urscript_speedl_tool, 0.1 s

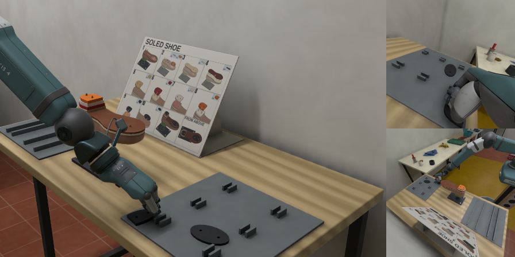R -79 504 796, 32 90 29, 68 0 -73, 0, tips 21 44 80, 17 48 124, 6 44 74. Base. Camera 1306, 0 37 93, 100 0 0

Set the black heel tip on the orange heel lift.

speedl(in_tool([-0.010, -0.019, -0.065, 0.00, 0.00, 0.00]), a=5)
rq_move(255)
set_thumb([0.000, 0.000, 0.000])
set_index([0.000, 0.000, 0.000])
set_middle([0.000, 0.000, 0.000])
set_base([0.000, 0.000, 0.00])
